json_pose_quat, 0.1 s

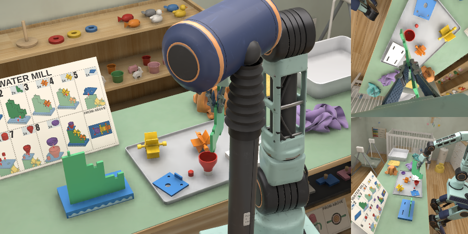R 453 -11 235, 29 -20 -94, 53 85 -1, 7. Base. Camera -823 464 1070, 81 -22 -54, -29 -96 -3
{"arm": {"position": [0.453, -0.011, 0.235], "rotation": [0.171, 0.273, 0.945, -0.054], "gripper": 0.007}, "base": [0.000, 0.000, 0.000]}

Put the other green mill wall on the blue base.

{"arm": {"position": [0.456, 0.017, 0.236], "rotation": [0.173, 0.199, 0.964, -0.036], "gripper": 0.000}}
